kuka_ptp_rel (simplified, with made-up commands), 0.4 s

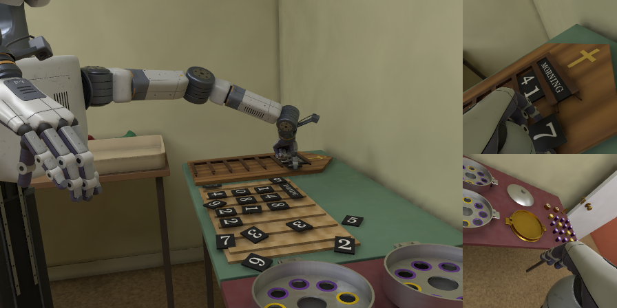R joints 63 66 -31 114 -111 96 -146, 516 -352 323, 0 0 -100, 100 0 0, 96, tips 15 -12 123, 21 106 124, 4 106 125, -13 107 122, -28 104 102. L joints 82 64 -116 44 72 -70 122, 468 773 35, 14 10 -99, 59 -80 1, 27, tips 15 -17 124, 16 -74 125, 6 -45 64, -10 -42 58, -22 -41 52. Torso joints 683. Base. Camera 959 -744 488, -43 87 -25, 90 43 -5

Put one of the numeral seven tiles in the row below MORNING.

R: PTP_REL {A1 0.09, A2 -0.16, A3 -0.09, A4 -0.09, A5 -0.10, A6 0.09, A7 0.00}
L: PTP_REL {A1 -0.61, A2 -0.47, A3 0.14, A4 -0.95, A5 0.39, A6 0.39, A7 -0.34}
L: GRIP(11.6)
